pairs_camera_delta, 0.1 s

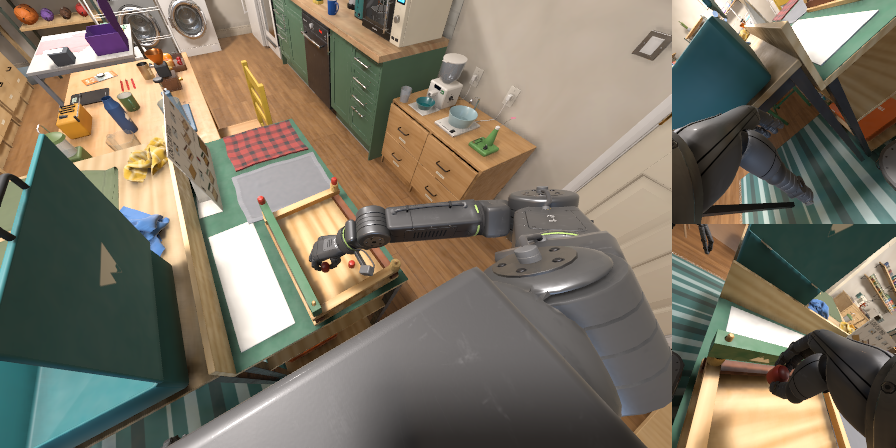R -28 110 628, -3 56 83, -100 -5 0, 16, tips 12 25 104, 20 54 105, 5 53 105, -8 36 47, -18 35 43. L -325 521 513, 0 57 82, 47 73 -50, 81, tips 13 10 103, 18 -89 104, 3 -90 105, -11 -90 102, -24 -88 86. Base. Camera 1602, 0 -56 -83

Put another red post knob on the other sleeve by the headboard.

R: position x=-17 y=+39 z=-28 rotation rx=-0.2 ry=-0.1 rz=+0.1 grip=-15 thumb thumb_x=+1 thumb_y=+12 thumb_z=-3 index index_x=-1 index_y=-8 index_z=-2 middle middle_x=+1 middle_y=-5 middle_z=-2 ring ring_x=+0 ring_y=+0 ring_z=+0 little little_x=+0 little_y=+0 little_z=+0 | L: rotation rx=+0.1 ry=+0.0 rz=+0.0 | base forward=+0 left=+0 turn_left=+0.0
